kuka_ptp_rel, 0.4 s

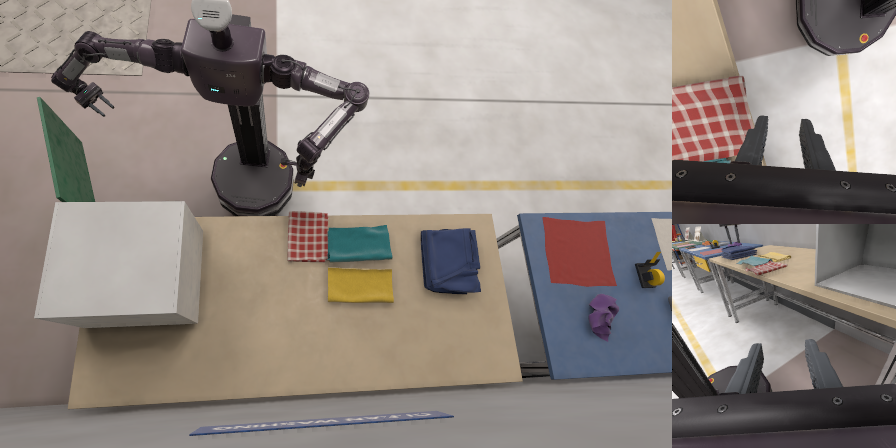R joints -58 83 -19 48 -50 115 -27, 127 -572 1002, 49 83 -26, 86 -51 -1, 44. L joints 92 80 -102 118 -79 0 28, 372 332 1021, -2 -8 -100, -99 17 0, 33. Torso joints 851. Base. Camera 1155 374 2686, -34 7 -94, -8 99 10

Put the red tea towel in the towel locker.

R: PTP_REL {A1 0.36, A2 -0.22, A3 -0.11, A4 -0.30, A5 0.76, A6 -0.06, A7 0.92}
L: PTP_REL {A1 0.04, A2 -0.19, A3 0.04, A4 0.16, A5 -0.10, A6 -0.05, A7 0.35}
SET_base({forward -18.8, left 121.2, turn_left 2.45})
